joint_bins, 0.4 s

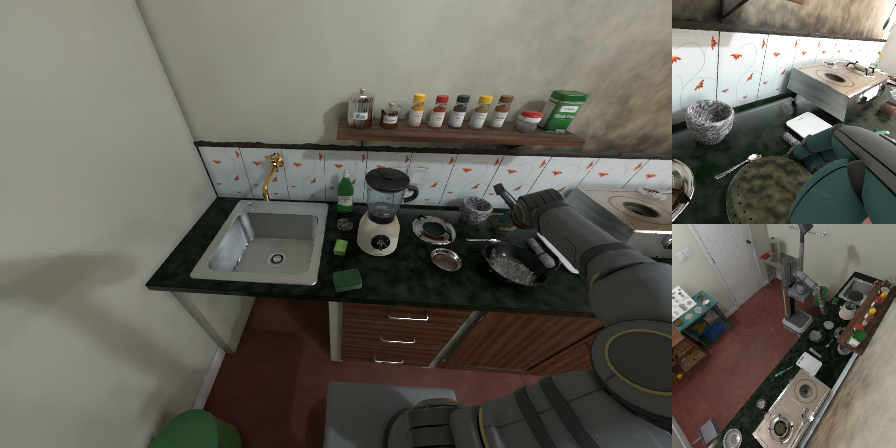R joints 88 33 74 92 -60 40 84, 533 -287 273, 47 17 -87, 35 -94 0, 63, tips 14 1 105, 17 79 105, 3 74 105. Torso joints 517. Base. Head 3 41. Camera 23 164 697, 75 4 -66, 5 -100 0

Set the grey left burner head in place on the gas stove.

128 128 128 128 128 128 128 152 127 128 129 128 128 128 128 128 128 128 140 68 128 128 128
